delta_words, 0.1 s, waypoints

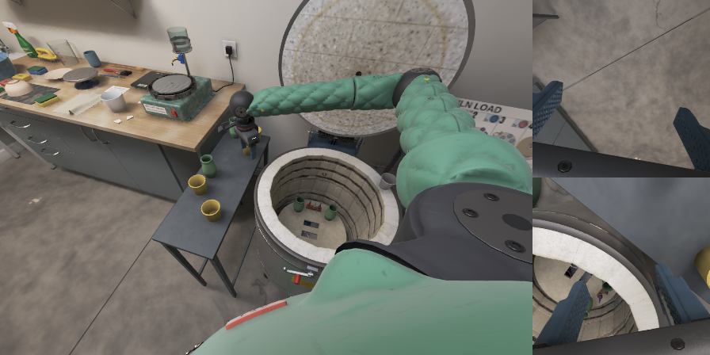R -69 576 617, 3 100 2, -56 0 83, 66. L -864 215 37, 0 100 0, -87 0 -50, 110. Base. Head -30 50. Camera 1267, 0 77 64, 100 -1 0

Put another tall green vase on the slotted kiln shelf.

R left 36 up 1 away 7 cw 1 L right 1 tipaway 0 B500500500 E503499
